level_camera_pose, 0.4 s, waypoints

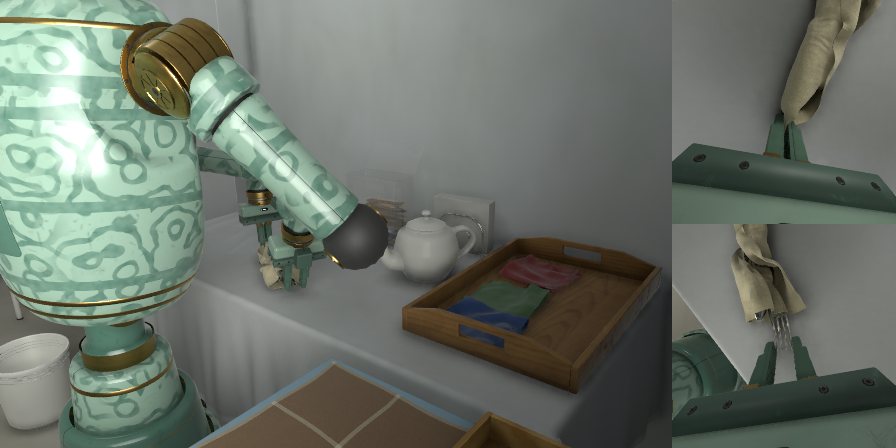R -108 468 1043, -14 94 32, 92 1 39, 23. L -200 478 1286, 3 100 -5, -92 1 -39, 4. Base. Camera 495, -1 31 95, 100 5 0
R473617511486594532592501539023 L450620572503600495408501461004 B500500500

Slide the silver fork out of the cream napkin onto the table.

R474617508486594532592501539020
